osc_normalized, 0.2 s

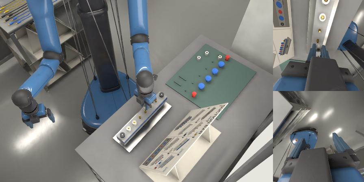R 445 -378 144, 0 0 -100, 0 -100 0, 94. L 507 127 149, 0 0 -100, -85 -53 0, 20. Base. Camera 1078 -38 1207, -53 12 -84, 27 96 -4

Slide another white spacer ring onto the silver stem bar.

[0.000, 0.000, 0.000, 0.000, 0.000, 0.000, -1.00, 0.121, -0.161, -0.032, 0.004, 0.004, 0.000, 0.68, 0.000, 0.000, 0.000]
